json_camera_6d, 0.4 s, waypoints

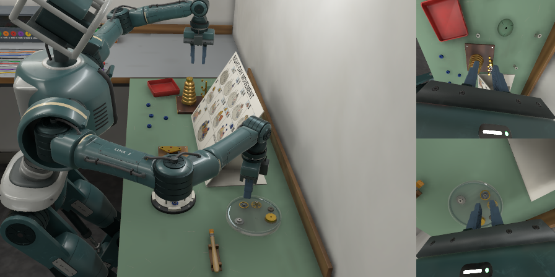R 114 150 1373, -6 83 55, 23 -53 82, 19. L -38 -299 1844, -5 84 54, 100 8 -3, 30. Base. Camera 935, 5 -84 -55
{"right": {"position": [0.114, 0.150, 1.373], "rotation": [-0.972, -0.174, 0.159, 0.228, -0.530, 0.817], "gripper": 0.019}, "left": {"position": [-0.038, -0.299, 1.844], "rotation": [0.070, -0.540, 0.839, 0.996, 0.077, -0.034], "gripper": 0.030}, "base": [0.000, 0.000, 0.000]}

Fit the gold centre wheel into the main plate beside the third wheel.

{"right": {"position": [0.135, 0.163, 1.391], "rotation": [-0.998, -0.060, -0.004, 0.030, -0.557, 0.830], "gripper": 0.019}, "left": {"position": [-0.038, -0.299, 1.844], "rotation": [0.070, -0.540, 0.839, 0.996, 0.077, -0.033], "gripper": 0.030}, "base": [0.000, 0.000, 0.000]}
